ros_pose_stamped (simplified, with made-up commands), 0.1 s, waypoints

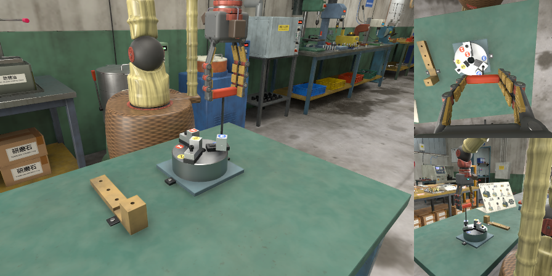R 477 145 224, 0 0 -100, -31 95 0, 79. Camera 1087 -90 388, -87 28 -41, 30 96 2
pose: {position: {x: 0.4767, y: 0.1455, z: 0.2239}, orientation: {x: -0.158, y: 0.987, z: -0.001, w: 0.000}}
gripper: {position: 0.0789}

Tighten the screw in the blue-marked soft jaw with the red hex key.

pose: {position: {x: 0.4759, y: 0.1453, z: 0.2241}, orientation: {x: -0.593, y: 0.805, z: 0.000, w: -0.001}}
gripper: {position: 0.0690}
